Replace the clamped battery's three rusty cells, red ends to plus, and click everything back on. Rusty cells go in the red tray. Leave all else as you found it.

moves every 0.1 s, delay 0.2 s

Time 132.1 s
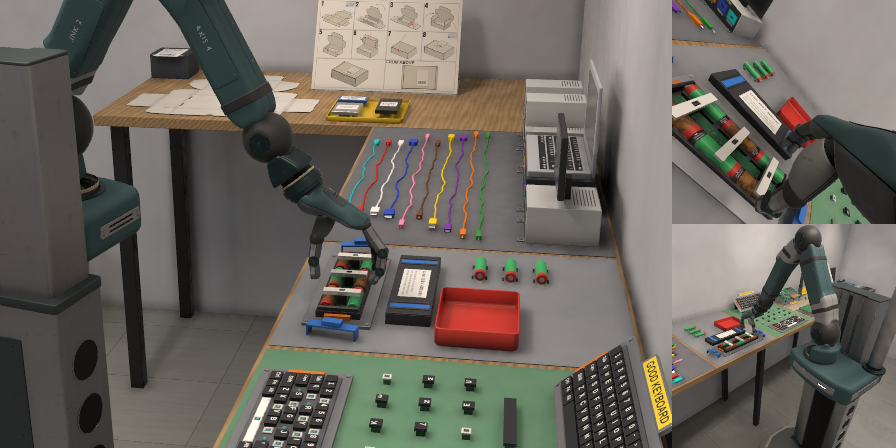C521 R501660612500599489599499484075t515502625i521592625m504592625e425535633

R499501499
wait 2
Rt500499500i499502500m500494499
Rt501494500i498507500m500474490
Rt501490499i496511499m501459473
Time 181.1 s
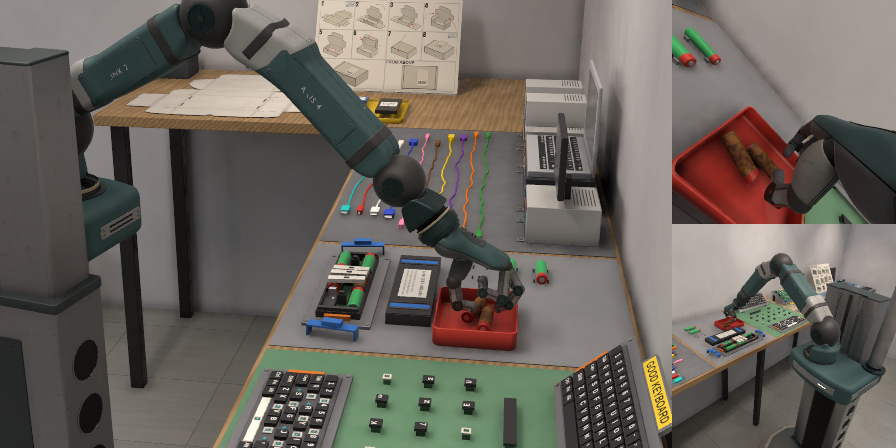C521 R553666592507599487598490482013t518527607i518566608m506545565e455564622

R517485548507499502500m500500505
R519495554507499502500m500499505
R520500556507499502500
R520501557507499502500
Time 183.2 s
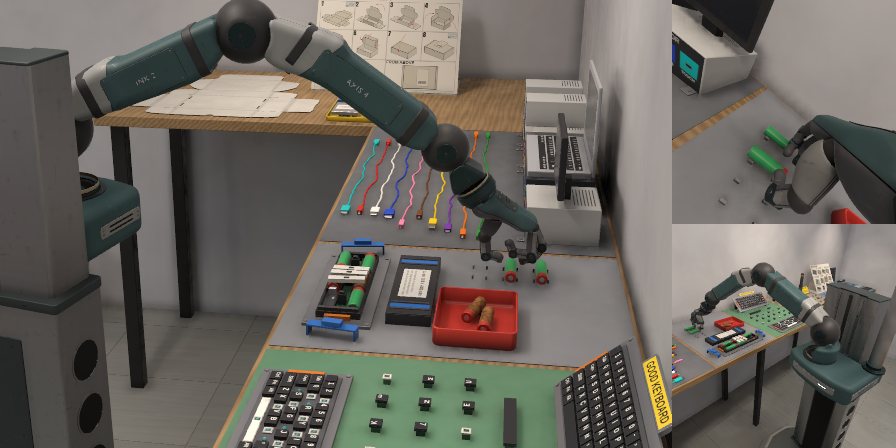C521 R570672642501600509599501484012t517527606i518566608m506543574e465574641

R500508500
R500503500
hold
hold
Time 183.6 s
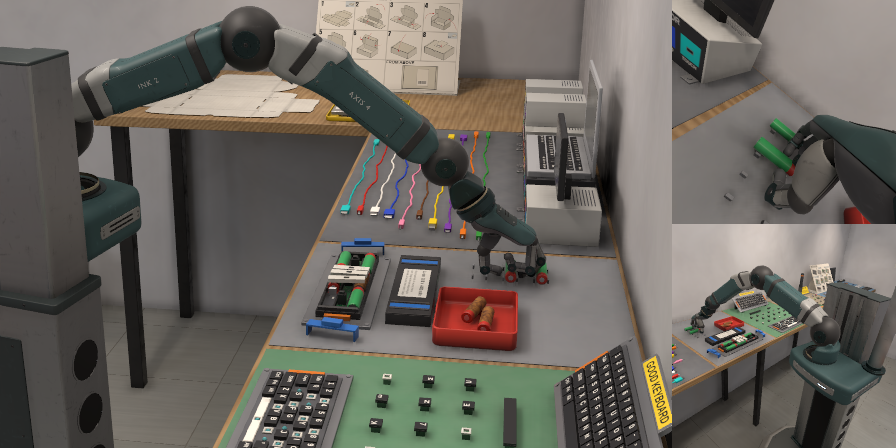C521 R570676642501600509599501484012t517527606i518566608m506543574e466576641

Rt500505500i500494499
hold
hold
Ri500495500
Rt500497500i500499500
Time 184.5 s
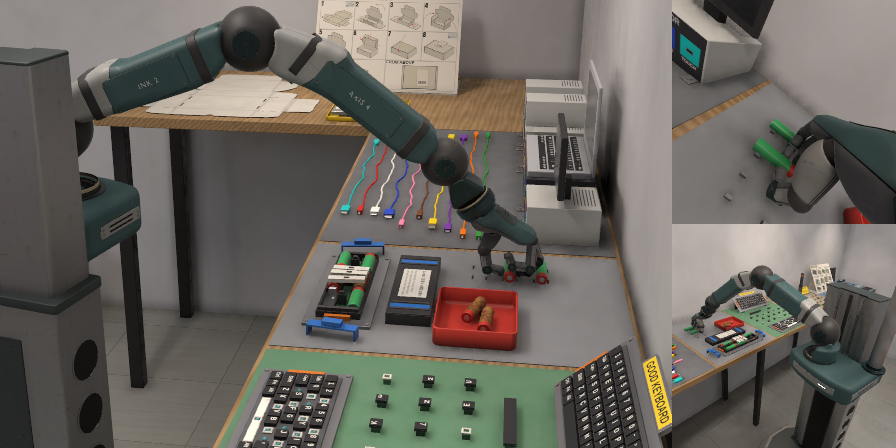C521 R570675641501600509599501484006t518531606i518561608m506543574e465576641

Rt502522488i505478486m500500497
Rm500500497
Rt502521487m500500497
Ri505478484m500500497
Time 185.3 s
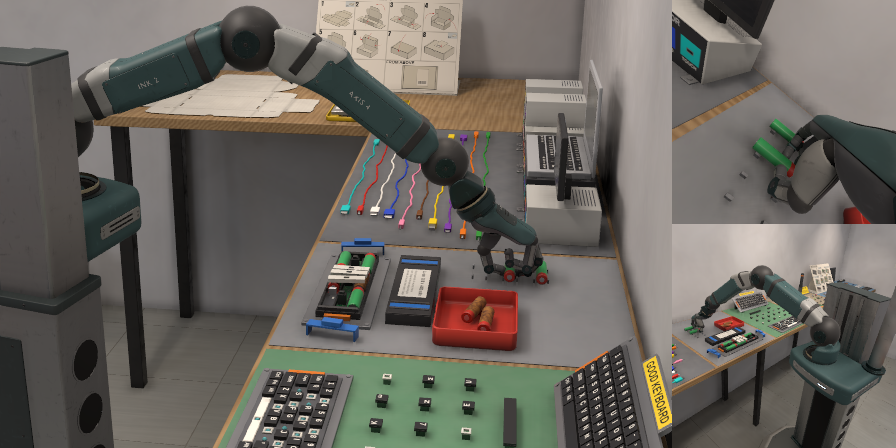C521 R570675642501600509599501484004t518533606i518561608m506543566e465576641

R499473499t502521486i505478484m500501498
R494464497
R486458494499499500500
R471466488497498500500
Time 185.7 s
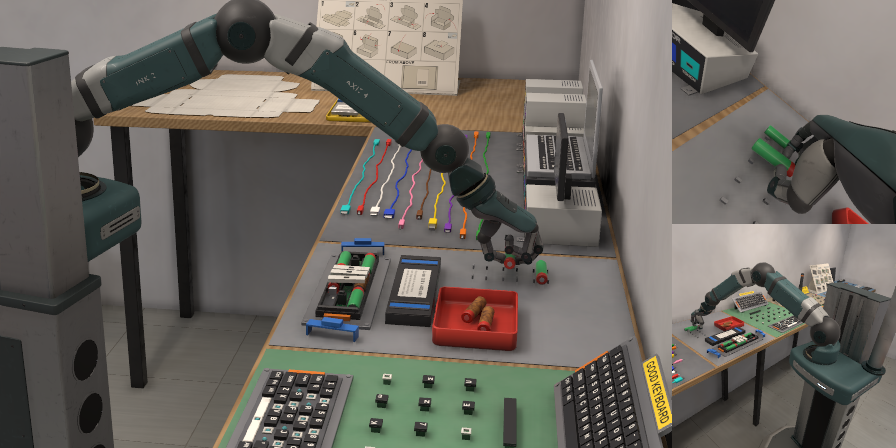C521 R569668642501600509599501484004t518533606i518560608m506543564e463572641

R458479482496498500500
R449491478496499500500
R446496477495499500500
R445499476495499500500
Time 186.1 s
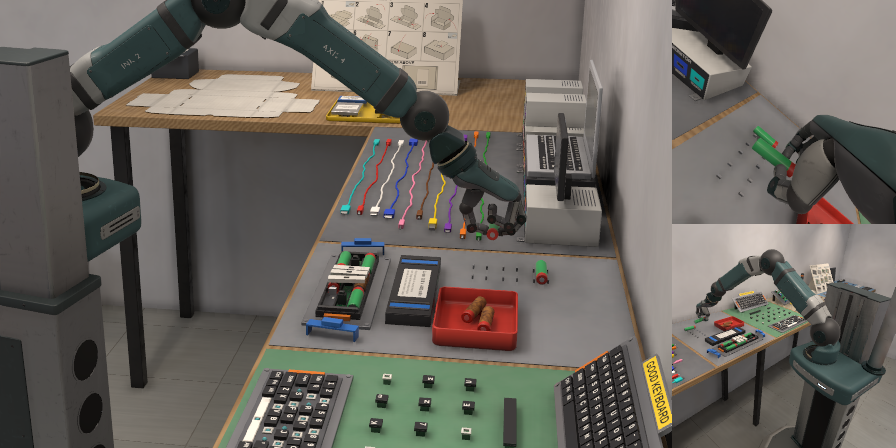C521 R556655636501600505599499486004t519533606i518560608m506544563e450554639

R445499476495499500500
R445499475495499501500
R445500475495500501500
R445500475495500501500
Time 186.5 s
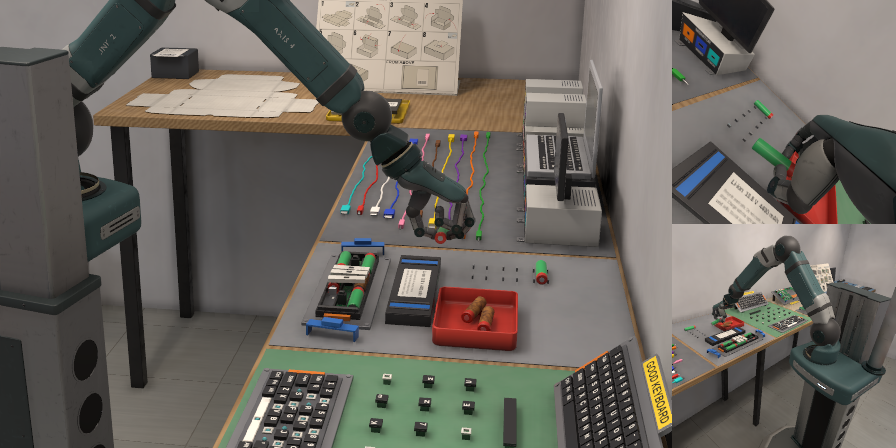C521 R534654626503600498599497487004t519533606i518560608m506544563e437542636

R445499475495501501500
R446499475495501501500
R448501476495502501500
R456507479496502501500
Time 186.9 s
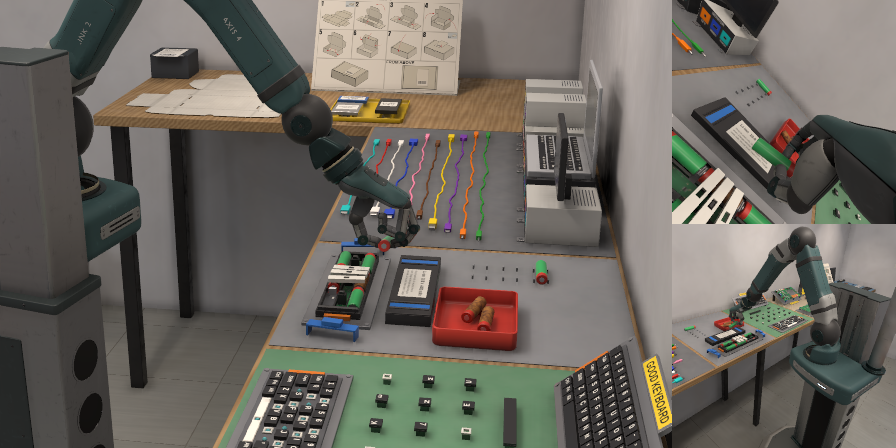C521 R512654616502600491599497487004t519533606i518560608m506544563e424535635

R467513483497502501500
R481517489498501501500
R492516495
R498510498
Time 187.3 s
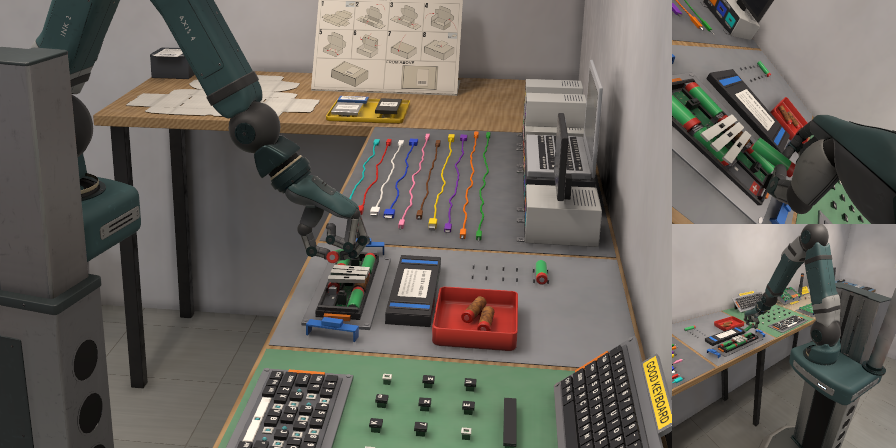C521 R496656610501599486599496484004t519533606i518560608m506544563e419533634

R500504499
hold
hold
R501506498497496501500
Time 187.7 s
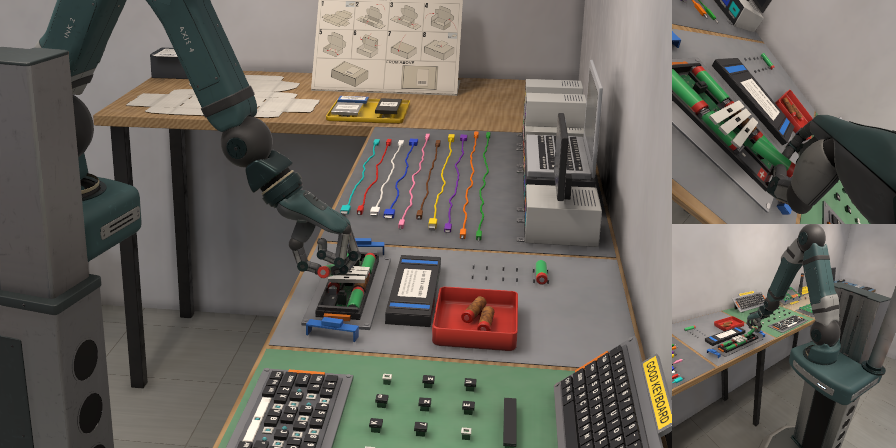C521 R494661608501599485599497484004t519533606i518560608m506544563e421534632

R502513496494493502500
R502518497495494502500
R501518499
R499515501
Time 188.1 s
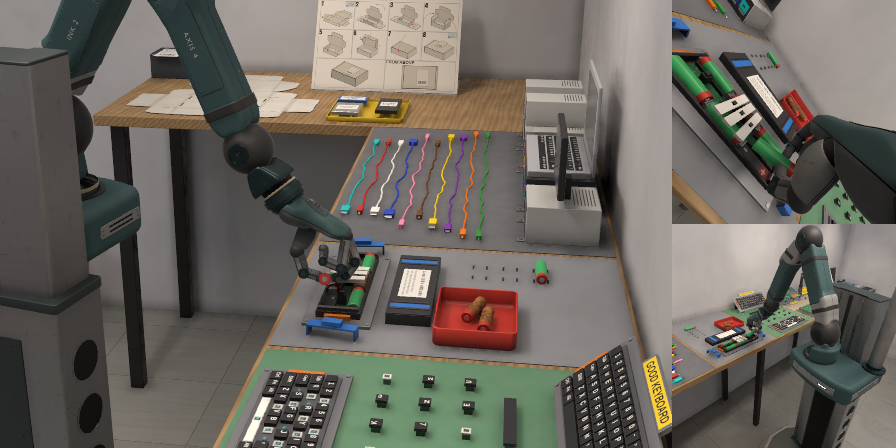C521 R495665607500598480600498491004t519533606i518560608m506544563e426536631

R499511501
R500507501500500500500
R501504502
R501502503500499500500
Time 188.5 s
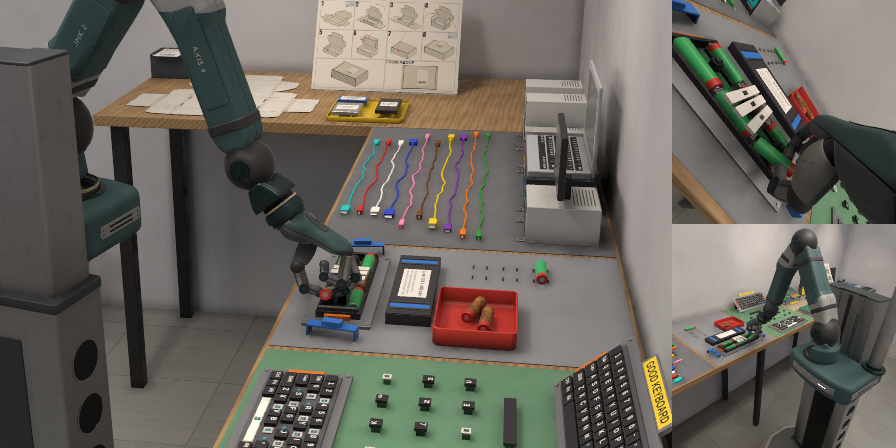C521 R495670607500598480600498492004t519533606i518560608m506544563e430539629

R500502503
R499503501
R499505500
R499507499
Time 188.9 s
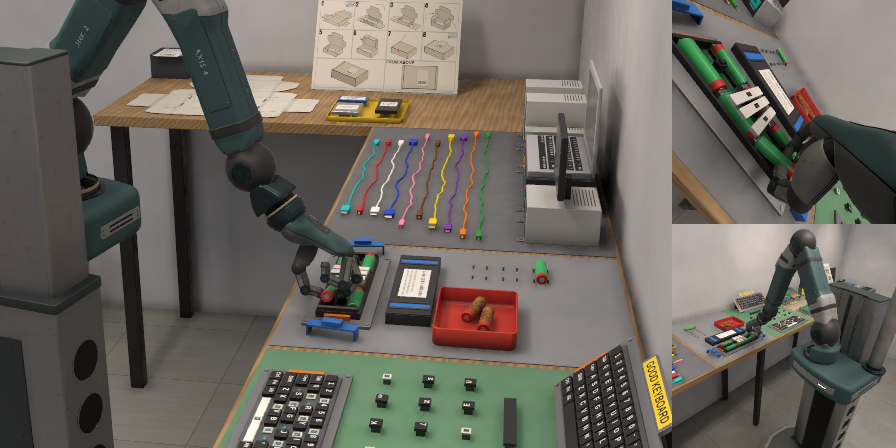C521 R495670608500598480600498492004t519533606i518560608m506544563e430539629

R500508499
R499506499
hold
Rt500521487m500501500
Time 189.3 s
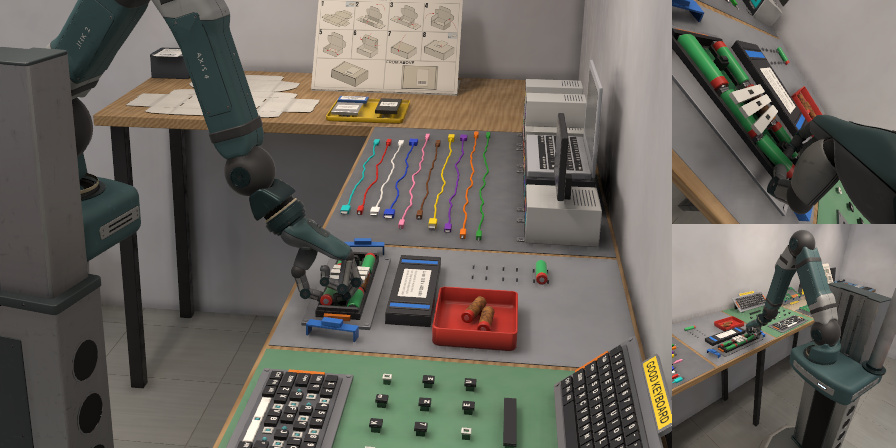C521 R495672608501598480600497492004t519533606i518560608m506544563e432540629

hold
Rt500516491i504483489
R500504499t500506497i501493497m500499500
R499501499500500502500t501499500i500501500m500499500
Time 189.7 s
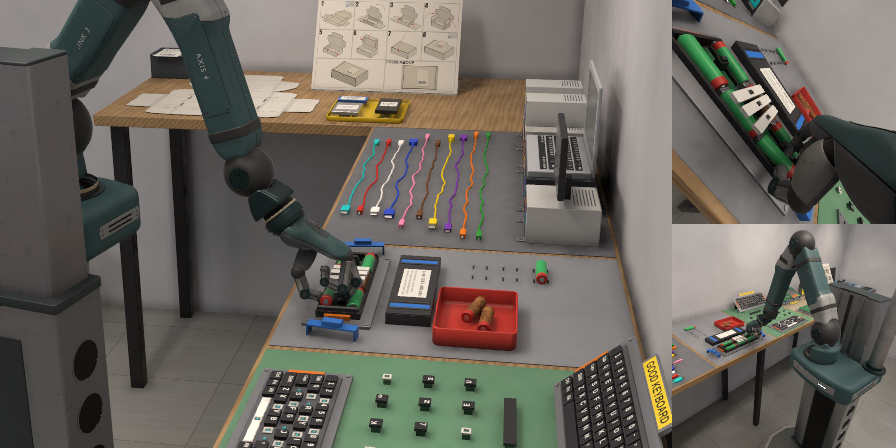C521 R495672608501598480600497492004t518533606i518560608m506545563e432540629

R498495497503504501500t501497500i500503500
R497489495505508499500t500496500i499504500
R497489495504507499500
Ri500502500m500499504
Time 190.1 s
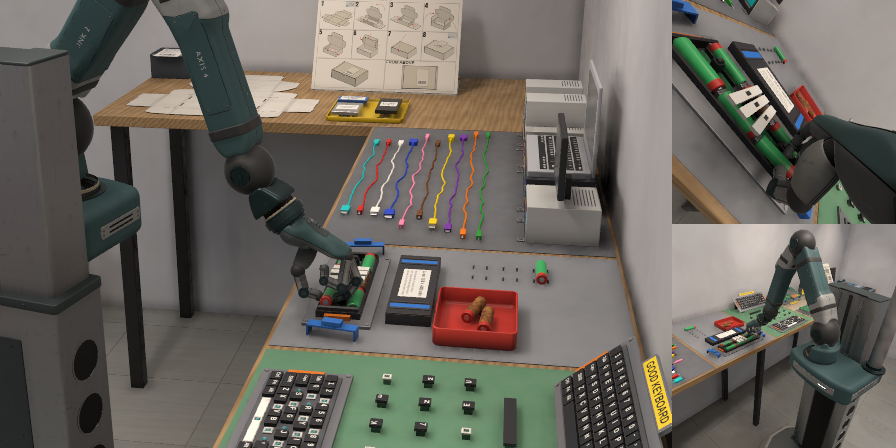C521 R495671608500599483599497488007t519531606i518562608m506544563e431539629

Rt499500500m500500506
Rm500501507
Rt500505500i501494500m500500508
Rt500505500
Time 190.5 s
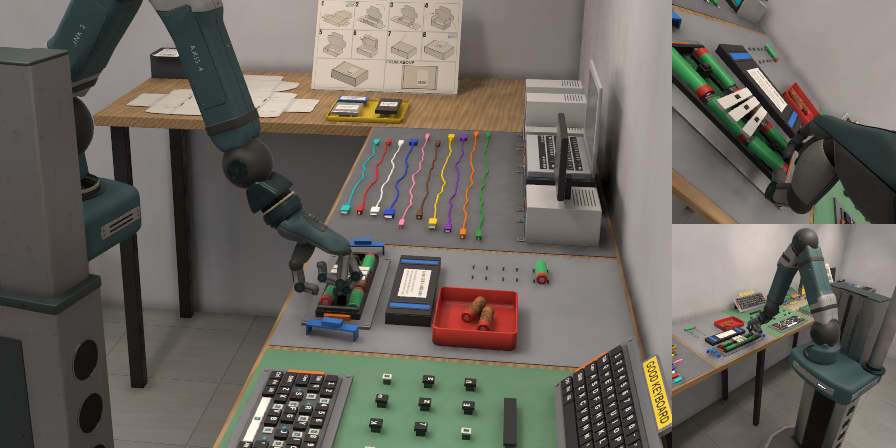C521 R494669607500599485599497483010t518529606i518564608m506544567e428538629

hold
Ri501494500
Ri500494500
Rt500502500i500499499
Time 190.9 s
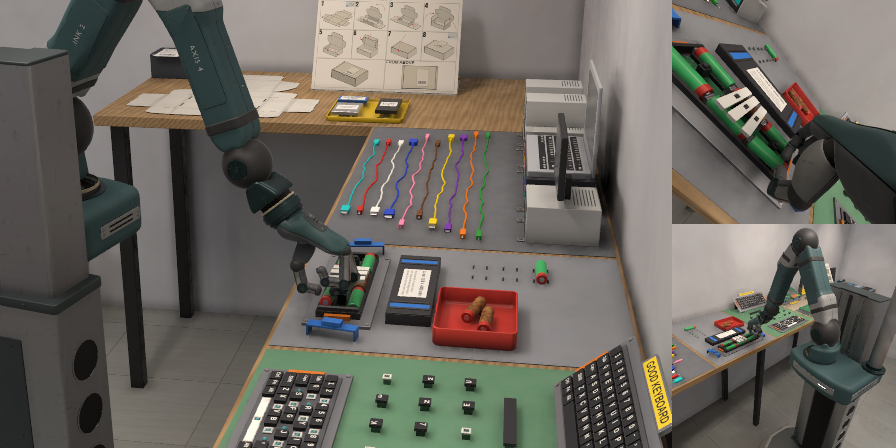C521 R494669607500599485599497483003t518534607i519559608m506543574e428538629

Rt500503500
Rt500504500
hold
Rt500503500
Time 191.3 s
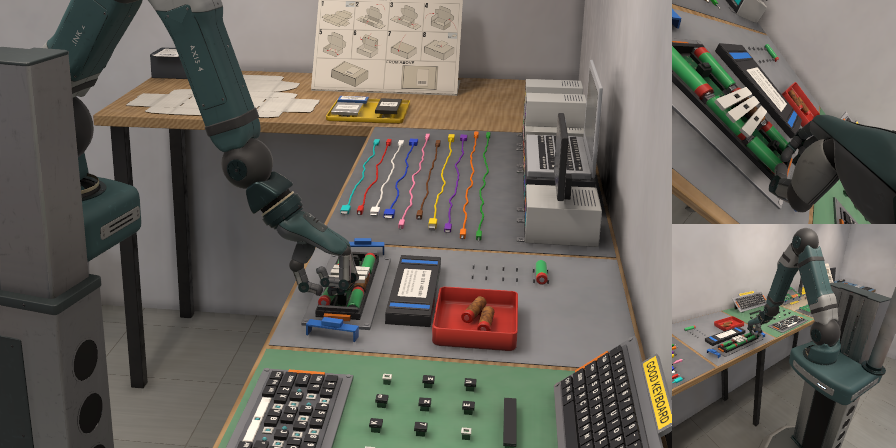C521 R494669607500599485599497483000t518536607i519557608m506543574e428538629

Rt500499499
Rt500502498i500497499m500500499
Rt500503497i500496498m500500498
Rt500504498
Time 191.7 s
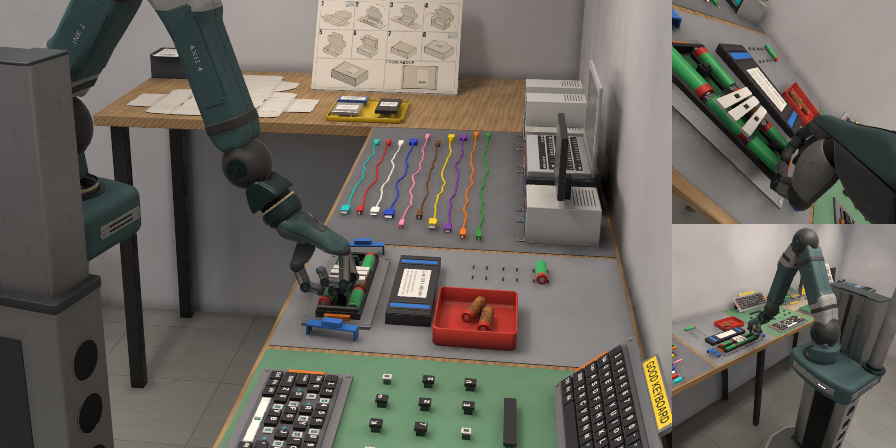C521 R494669607500599485599497483000t518538606i519557608m506543574e428538629

Rt500502501i500497501m500500501
Rt500502502i500497502
hold
R500505500t501503498i501496498
R499510500t500502499i500497499m500500497
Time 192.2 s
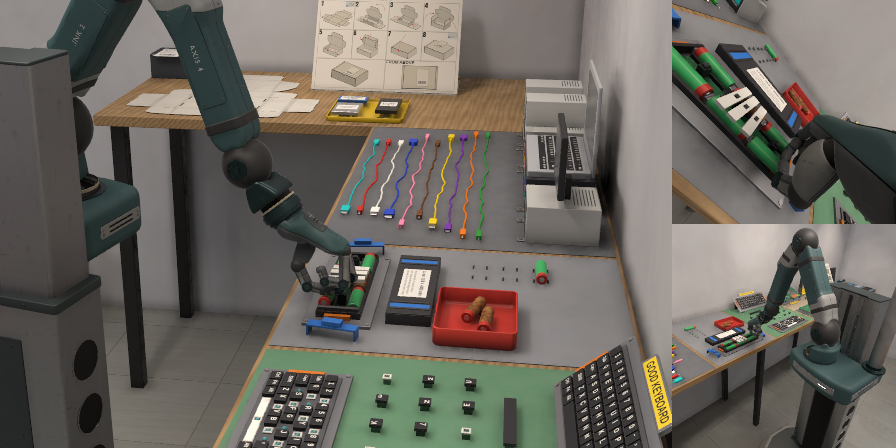C521 R494669607500599485599497483000t518541606i519553608m506543574e428538629

R499514500
R498517501t501512494i502488494m500500497
R497519501t504522485i505480486m500500497
R497522501t505527480i506475481m500500497
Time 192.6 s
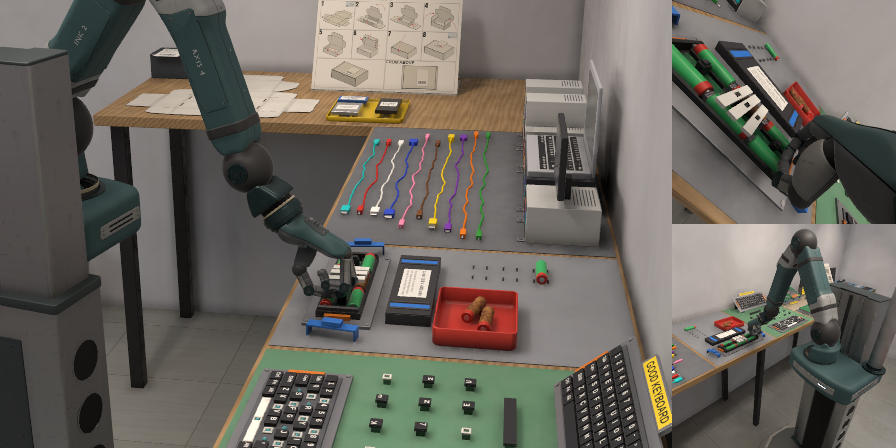C521 R495670607501599485598496483000t518541605i519552606m507543571e431539628

R496522501500500502500m500500497
R502501500500500500500i506475483m500500497
Rm500500497
Rt506526479i506476480m500500497
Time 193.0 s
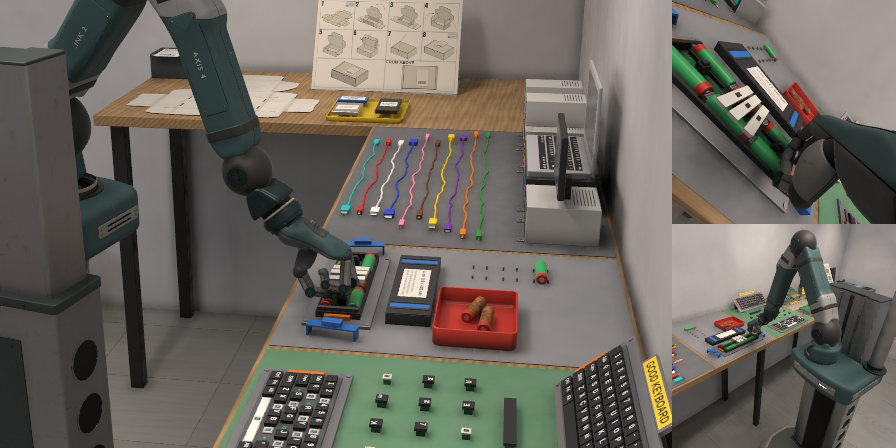C521 R495671608502599486598495483000t517542603i519553605m507543568e431539629

Rt506527477i506475478m500500497
Rm500501498
Rm500501498
R499503499t506526477
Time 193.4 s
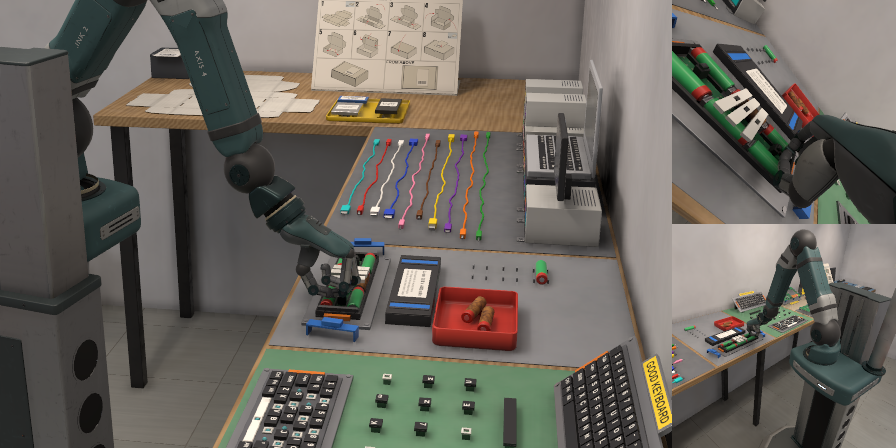C521 R496670608503599486598495483000t517543606i519552607m507544565e430539629

R499502499i506476478m500501499
R499501499t506525476
R499501500i507477477
R500502500t505520481i506481482m500500502
R500504501t502506492i502495493m500499506
R500500501t501491500i500509500m500500507
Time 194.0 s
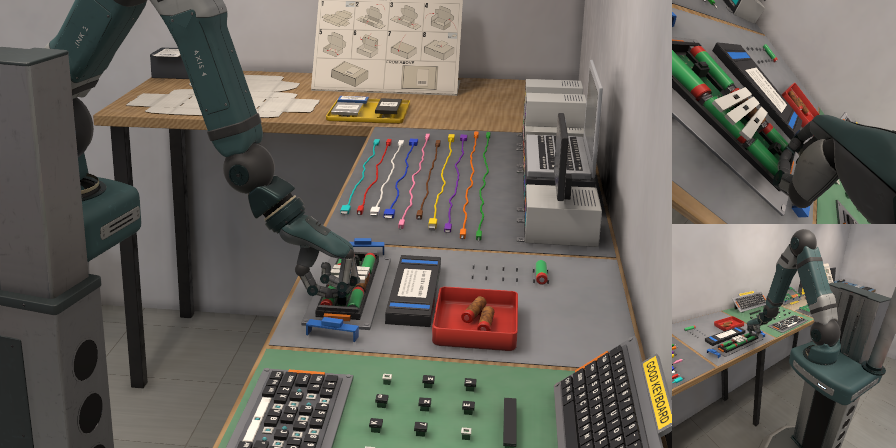C521 R496670607502599485598495483000t517543606i519552607m507545563e430539629

R500493501t500486502i499513502m500500506
R500490500t499487502i497514504m499500506
Rt499493501i498507502
Rt500499500i499501500m500499504
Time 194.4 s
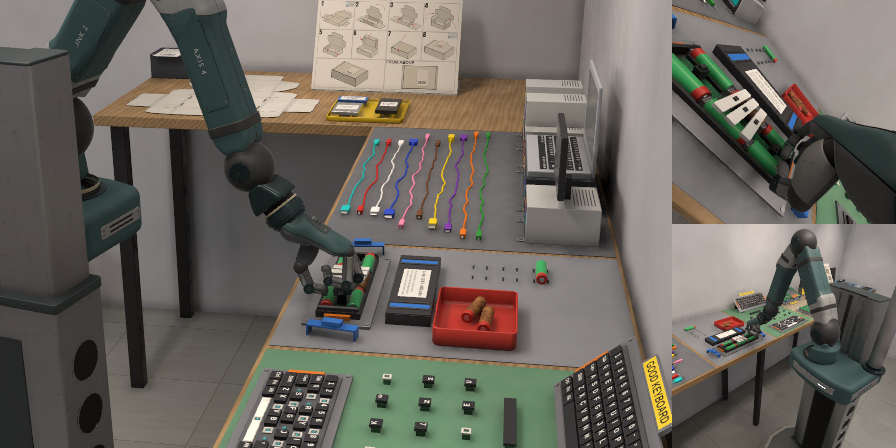C521 R496668607502599486598495483007t518532606i519563608m506545571e429538629

Ri499498500
Rt500501501
hold
R499500505501500500500t500503500i500496500
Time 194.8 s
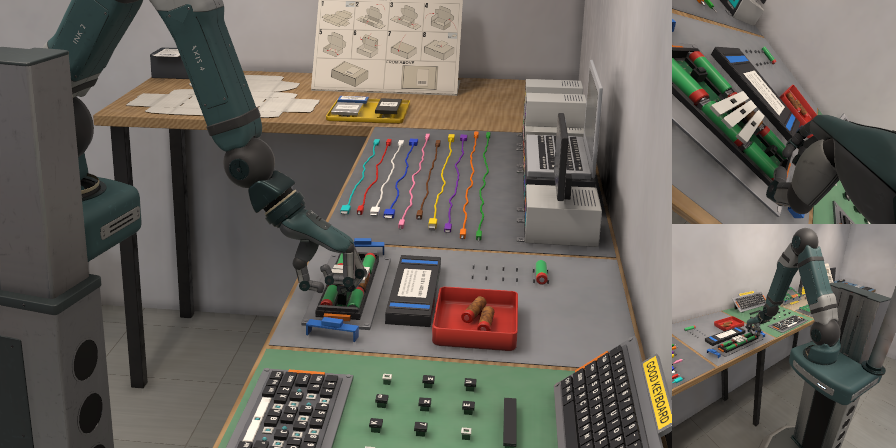C521 R496668607502599485598495483008t517531606i518563608m506544574e428538629

R499500511502500501500t500503500i500496500
R499501516503499501500t500503500i500496500
R499502517503499500500t500502500i500496500
R499506513t500502500i500496500
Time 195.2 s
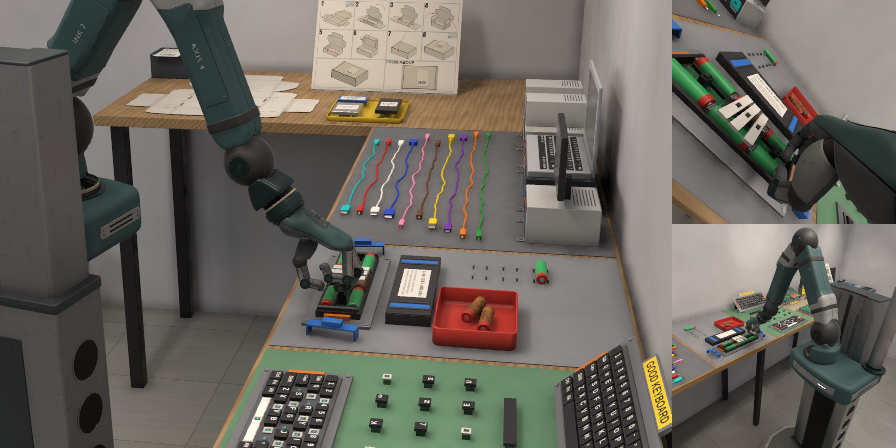C521 R495668610502599487598496483004t517533606i518560608m507543574e428538630

R500510506501500500500t500497500i501495500
R500513502i501495500
R499515501
R498517501t500499500
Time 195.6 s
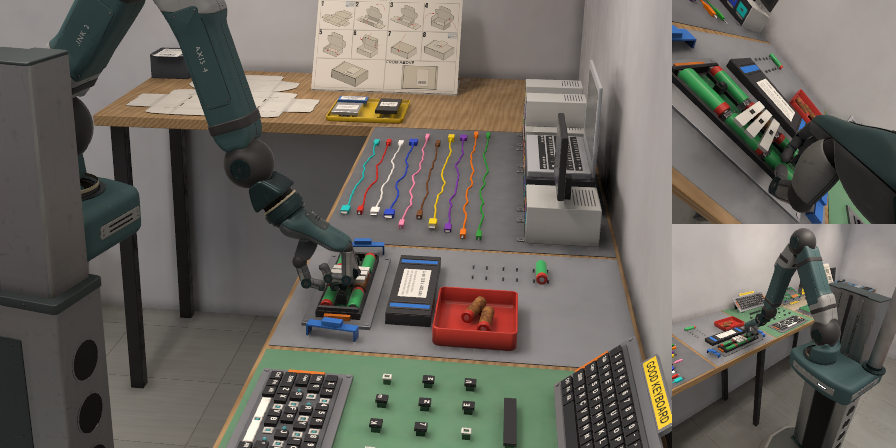C521 R496670614502599490599496483001t517532606i519554606m507543574e431539631

R497518501t501505498i500502502m500500499
R496517501t502516492i500495500m500500497
Rt503526484i502487495
Rt505529479i503481491m500500497
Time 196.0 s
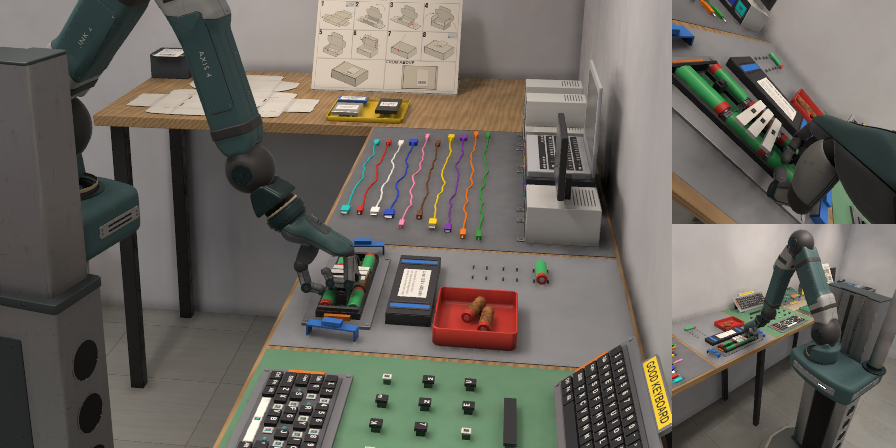C521 R496672614503599490598495483000t517532606i521551600m507544574e432540631

Rt505526481i502487497m500500497
Rt506527481i502490500m500500497
Rt507530479i502488499m500500497
Rt507531478
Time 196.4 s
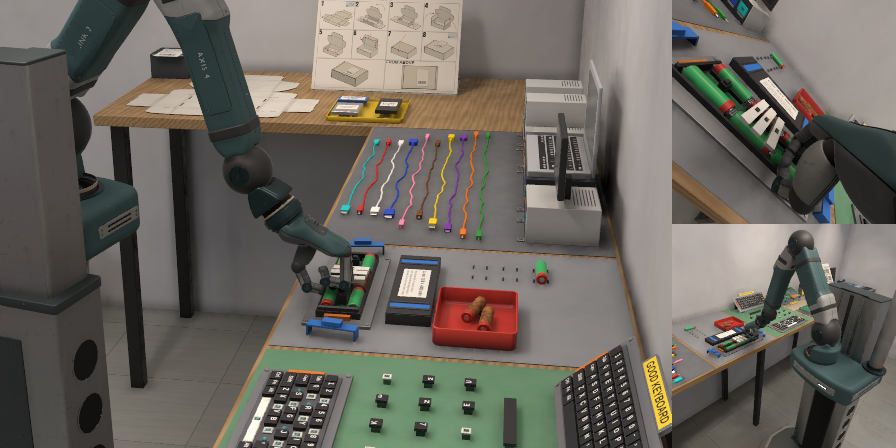C521 R495672615503599490598495483000t516536605i522540594m507544570e433540631

R500510497t506526483i501494502
R502503497t503508493i497515510m500500502
R505487497t502489501i494533515m500501504
R506471499t501484501
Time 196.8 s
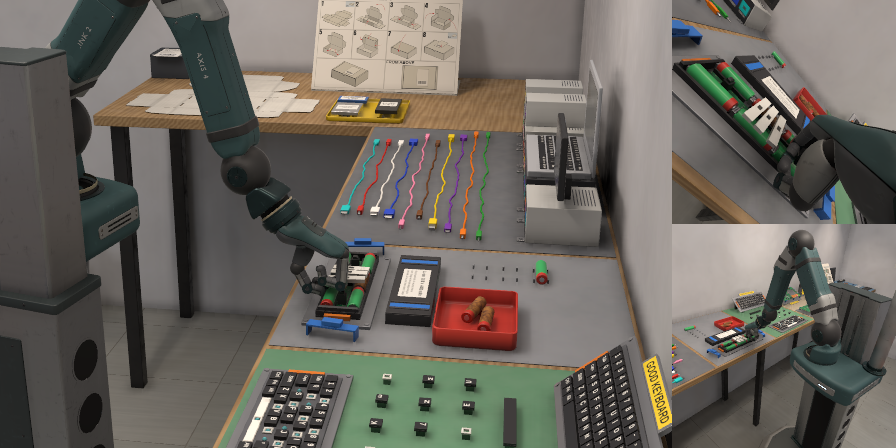C521 R494673615502599490599496483000t516541605i524532593m507544568e432540631

R510467508502499500500i495528512m500501503
R515473519504499500500i497515504
R523485527506499500500i499507501m500499503
R526494531506499500500
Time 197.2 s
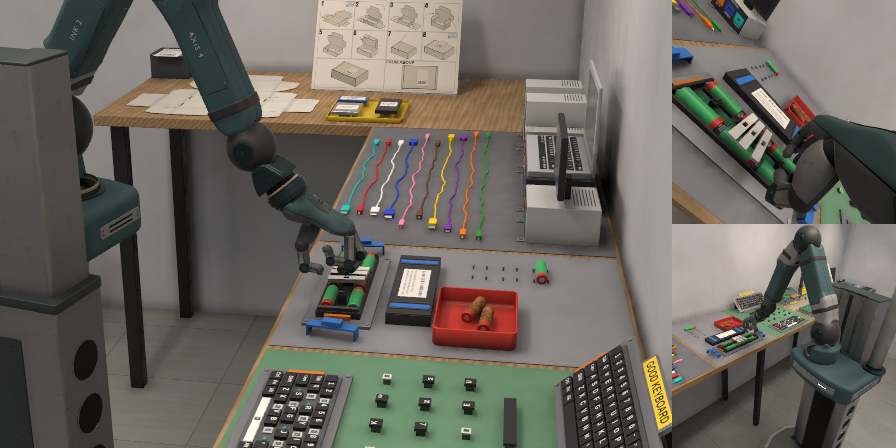C521 R498661618502600492599497484015t517526606i518566607m507545572e424535635

R520501526505499500500t500499500
R512504516503500500500
R506504508
R502502504501500500500
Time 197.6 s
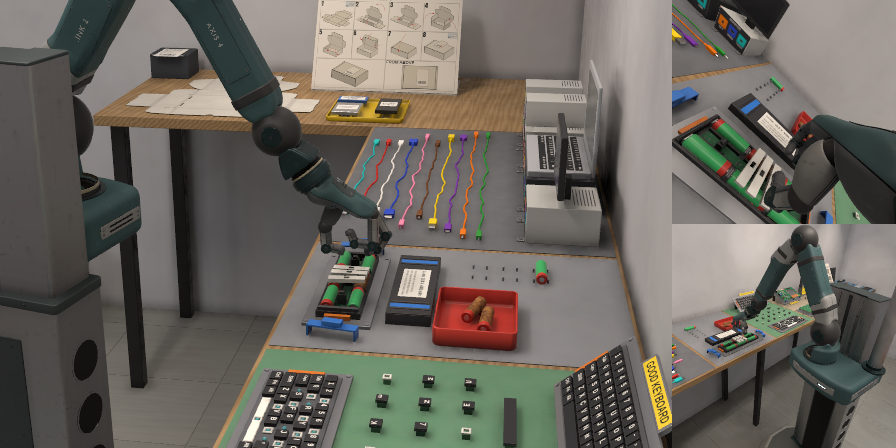C521 R506661628502600499599498485017t517525606i517570608m507544575e427536637

R500500502
hold
hold
Rt500499502i499502503
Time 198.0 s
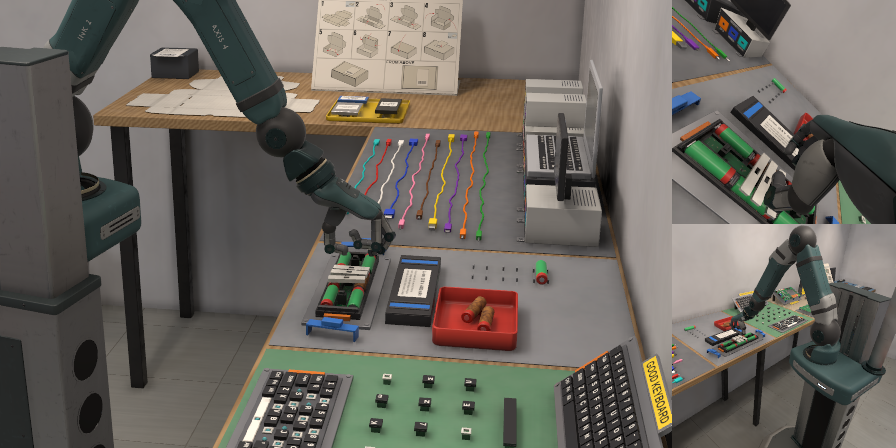C521 R507661629502600499599498485017t517524606i517570608m507544575e428536638

Rt501492510i498510512
Rt501479517i498524517
Rt500469515i499531512
Rt500471507i500521505
Rt498482500i501512499
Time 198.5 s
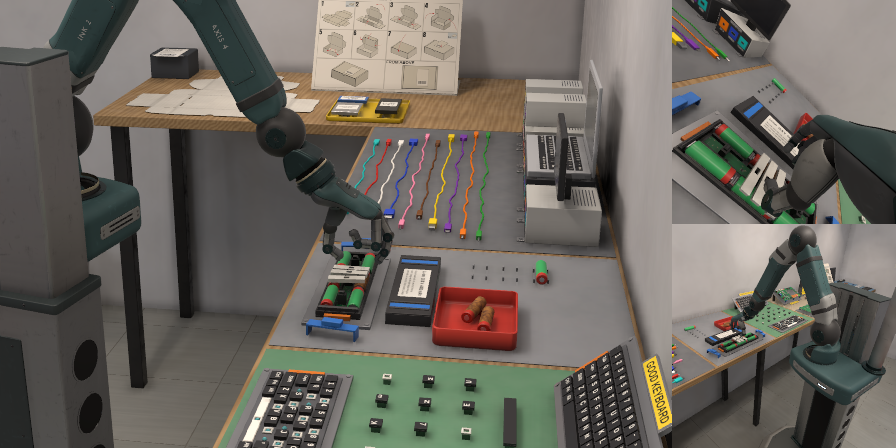C521 R507661629502600500599498485047t518506623i515593625m507544575e428536638

Rt498492498
hold
Rt499499500
Ri500501500
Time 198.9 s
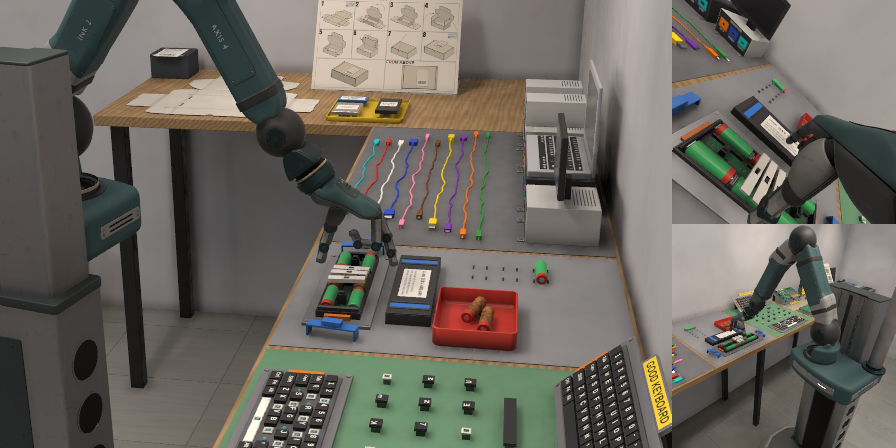C521 R507661629502600500599498485071t516488623i515605624m507544575e428536638

hold
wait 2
R498500498499499500500
R496500495497497500500
R492500492495495501500
